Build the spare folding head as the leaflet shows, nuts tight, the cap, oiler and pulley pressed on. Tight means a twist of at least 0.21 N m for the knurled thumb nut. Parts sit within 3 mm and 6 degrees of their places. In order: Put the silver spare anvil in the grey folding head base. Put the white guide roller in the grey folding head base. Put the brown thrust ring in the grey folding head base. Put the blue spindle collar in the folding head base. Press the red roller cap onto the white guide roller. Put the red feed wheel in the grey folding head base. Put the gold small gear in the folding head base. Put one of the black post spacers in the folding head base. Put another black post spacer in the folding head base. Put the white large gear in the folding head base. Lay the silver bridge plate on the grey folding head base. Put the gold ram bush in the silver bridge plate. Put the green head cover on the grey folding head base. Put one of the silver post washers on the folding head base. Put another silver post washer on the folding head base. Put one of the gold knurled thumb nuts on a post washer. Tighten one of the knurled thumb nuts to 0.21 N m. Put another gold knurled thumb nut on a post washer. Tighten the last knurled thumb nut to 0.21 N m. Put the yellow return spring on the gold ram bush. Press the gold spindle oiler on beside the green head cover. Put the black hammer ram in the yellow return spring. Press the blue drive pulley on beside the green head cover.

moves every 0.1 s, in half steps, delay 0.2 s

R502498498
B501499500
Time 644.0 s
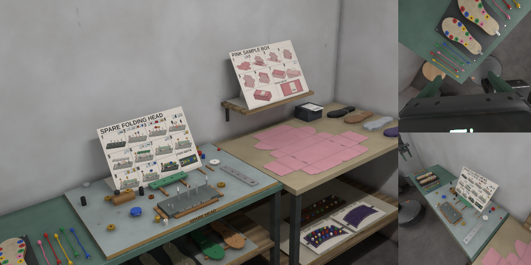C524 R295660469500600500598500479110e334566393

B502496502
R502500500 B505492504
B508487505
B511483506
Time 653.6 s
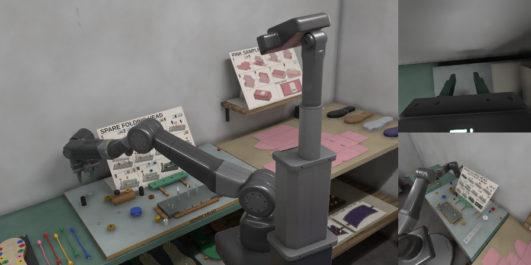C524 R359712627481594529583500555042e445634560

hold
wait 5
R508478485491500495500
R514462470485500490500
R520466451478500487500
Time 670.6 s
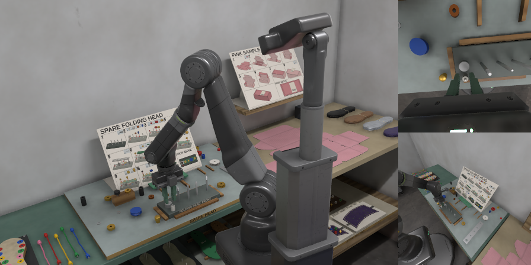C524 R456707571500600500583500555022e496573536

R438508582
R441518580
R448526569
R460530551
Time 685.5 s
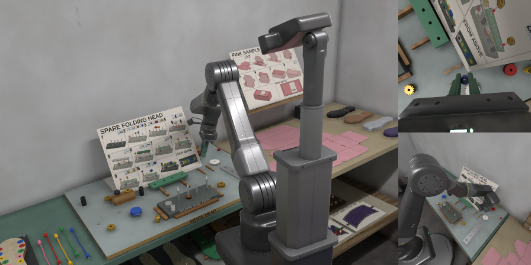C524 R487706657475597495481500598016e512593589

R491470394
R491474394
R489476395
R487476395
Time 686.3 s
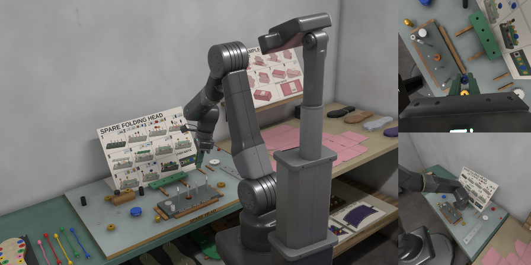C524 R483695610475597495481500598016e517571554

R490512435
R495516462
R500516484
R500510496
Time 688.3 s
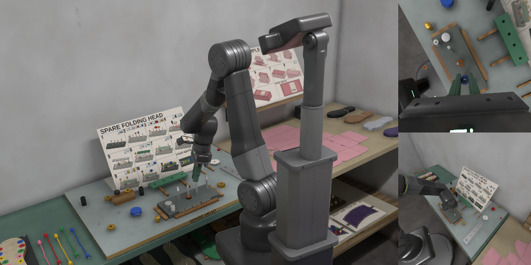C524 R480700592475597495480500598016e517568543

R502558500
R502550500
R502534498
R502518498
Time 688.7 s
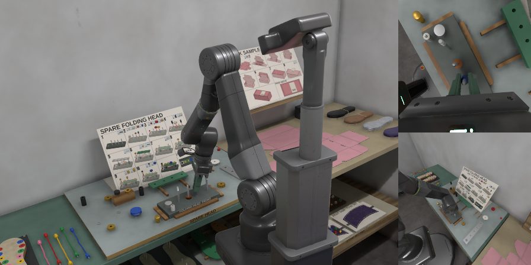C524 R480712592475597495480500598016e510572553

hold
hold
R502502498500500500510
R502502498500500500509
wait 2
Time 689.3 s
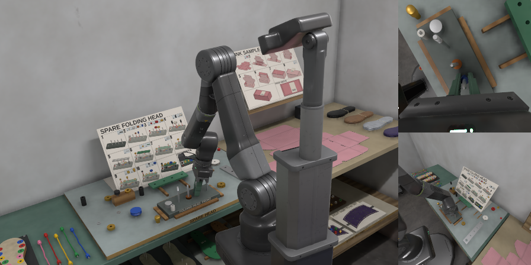C524 R480716592475597495480500598016e507575557

R502502498
hold
R504488500
R512462500
R519434508
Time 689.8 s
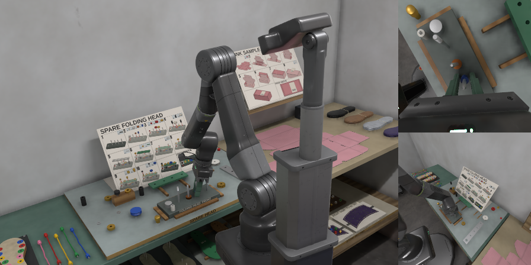C524 R480716592475597495481500598025e507575557

R523414519
R523424541500506498505
R521452574501518496500
R518482597501526496500
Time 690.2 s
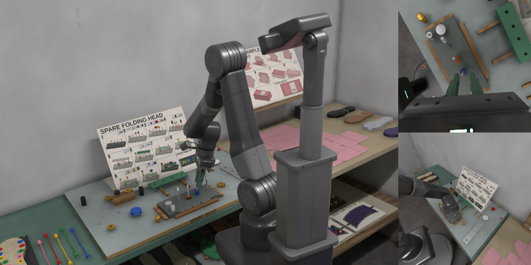C524 R484703594475597495480500598025e516569548

R519502604499528494500
R521510604499530492500
R521512602501532492500
R521510602501532494500
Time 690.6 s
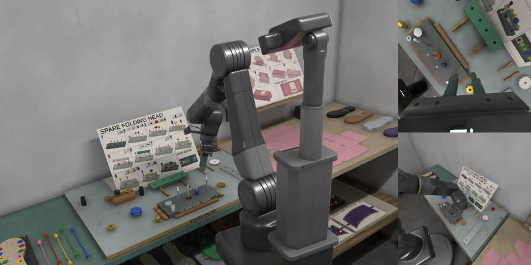C524 R489697617478598499500501600030e517573558

R523510602499532494500
R523510602499534492500
R523510600499536492500
R525508600499534492500
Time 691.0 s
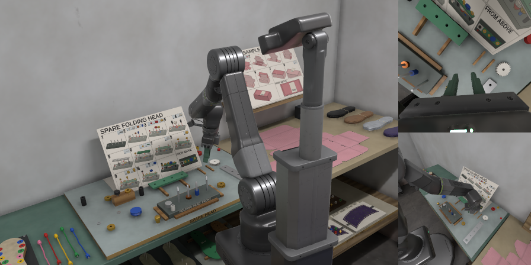C524 R493700637483599503522501598030e515578569

R525508600499534492500
R525508600497534494500
R524508598497534494500
R524510598497534494500
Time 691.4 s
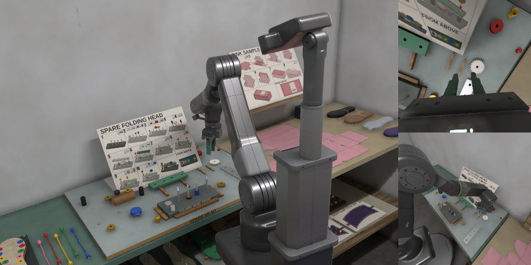C524 R498702660491599505547500588030e513588583

R522512598497532494500
R524516598497530494500
R522520596498528496500
R519524584498524496500
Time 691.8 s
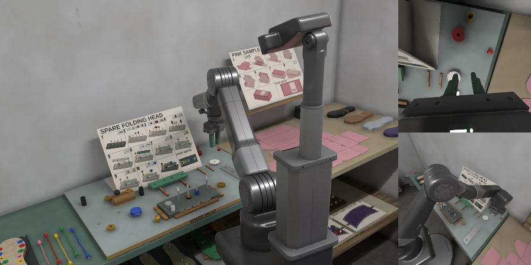C524 R503704683496600503568501573030e513603599

R514528563498520496500
R509526539500514498500
R504520518500508500500
R500510504
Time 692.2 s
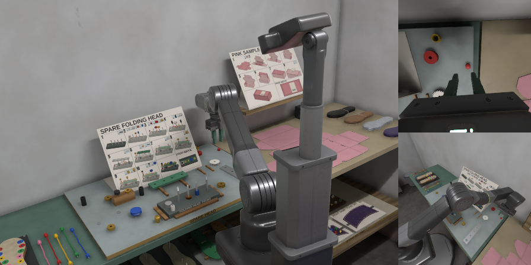C524 R507710701500600500581500559030e513624612

R498504500
hold
hold
hold
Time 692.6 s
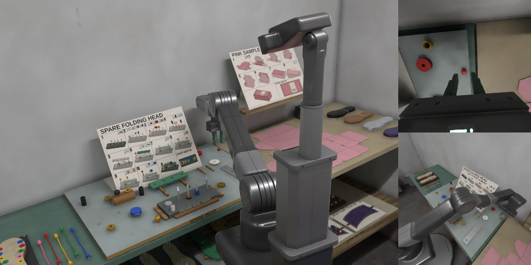C524 R507714704500600500583500556030e513629615

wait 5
R500498496
hold
hold
hold
R500514496
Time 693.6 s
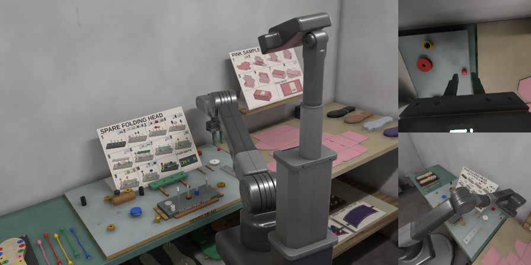C524 R507713704500600500583500556030e513628615

R498528496
R498532496
R500526498
R500518498
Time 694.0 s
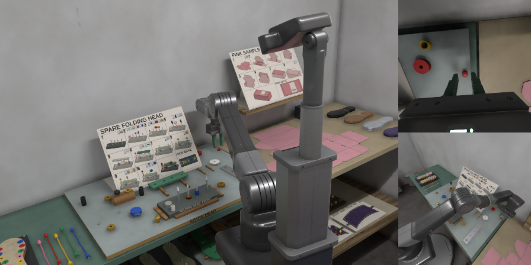C524 R507718703500600500583500556030e513630615

R500512498
hold
hold
R500496498500500500470
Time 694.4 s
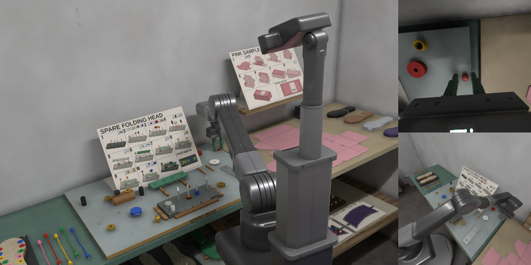C524 R507722703500600500583500556030e512632616

hold
hold
hold
hold
hold
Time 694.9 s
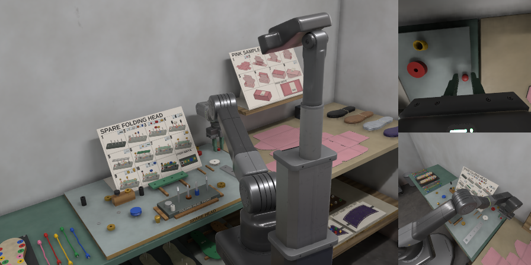C524 R507722703500600500583500556015e512632616

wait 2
R496476484
R490456467
R480452438
R471462415
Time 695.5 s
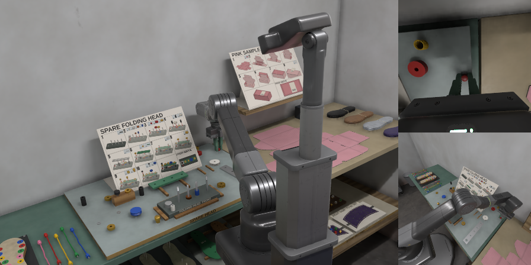C524 R506720702500600500583500556015e512630615

R466466403
R468472401
R468476401
R468478401
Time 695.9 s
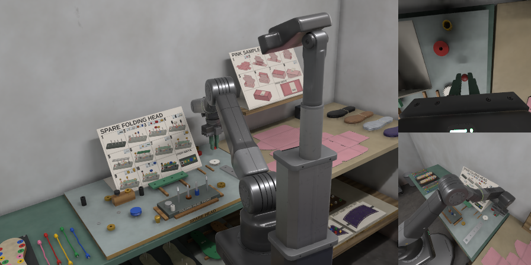C524 R501711686500600500583500556015e510610603

R466478402
R468478401
R468480401
R468482401
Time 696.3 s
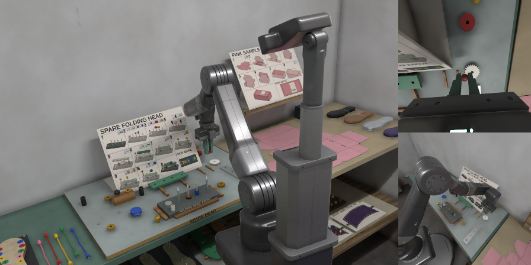C524 R494706664500600500583500556015e508595589

R468482401
R468482401
R468482401
R466482403
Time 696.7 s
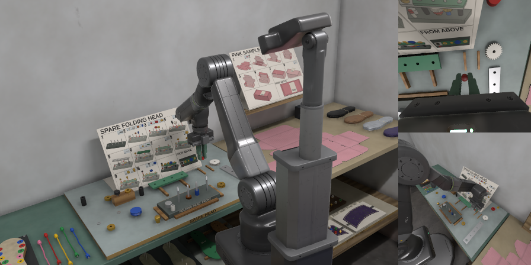C524 R486702642500600500583500556015e506584574

R466484403
R468486401
R468486401
R466486402
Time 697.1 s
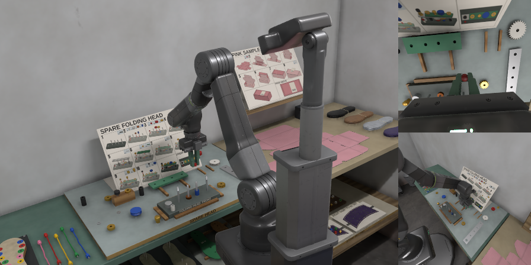C524 R478699618500600500583500556015e506575555

R466488402
R464492402
R464496402
R464500402
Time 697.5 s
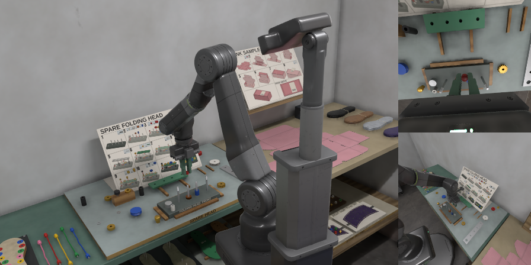C524 R471696599500600500583500556015e507571545

R462510406
R463524414
R474536435
R483542460
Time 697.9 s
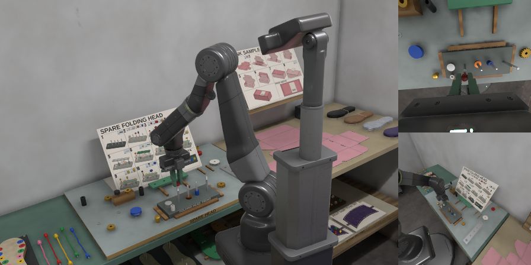C524 R463697577500600500583500556015e507569535

R492536481
R497522494
hold
R502502502
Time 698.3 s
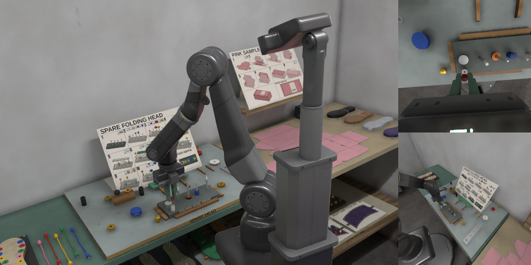C524 R459705567500600500583500556015e500571533

hold
hold
hold
hold
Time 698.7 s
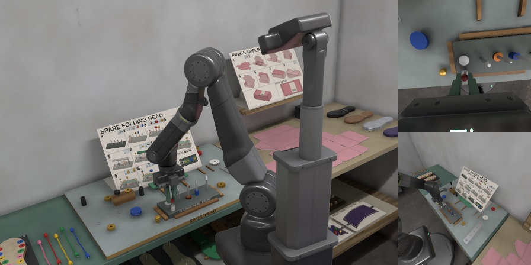C524 R459706567500600500583500556015e499571534

hold
hold
hold
R504500501
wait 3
R502510500
R502522498
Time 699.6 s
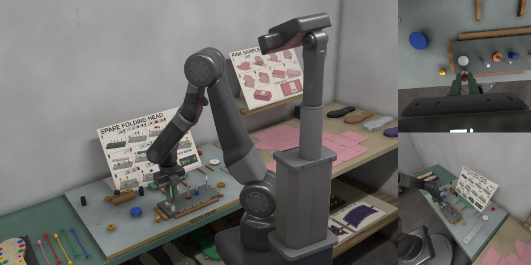C524 R459707567500600500583500556015e499571534

R502522498
R502516500
R502514500
R502516500
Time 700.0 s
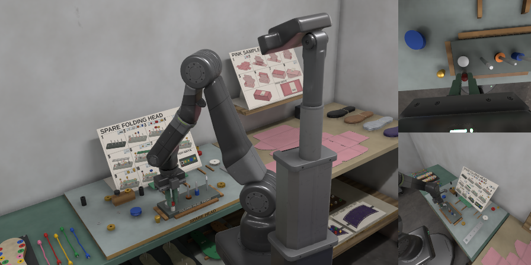C524 R459710567500600500583500556015e496573535

R502520498
R502524498
R502528498
hold
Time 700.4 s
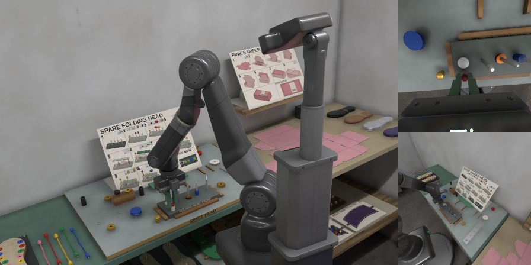C524 R459711567500600500583500556015e494573535

R502528498
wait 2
R502520498
R502512500
R502504500
